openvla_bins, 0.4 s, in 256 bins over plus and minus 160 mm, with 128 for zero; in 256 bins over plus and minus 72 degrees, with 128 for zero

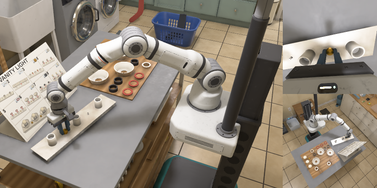R -347 163 1302, -1 76 65, -67 47 -57, 24. Base. Camera 1015, 2 -77 -64

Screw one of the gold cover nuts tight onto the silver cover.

128 128 128 127 193 182 27 128 128 128
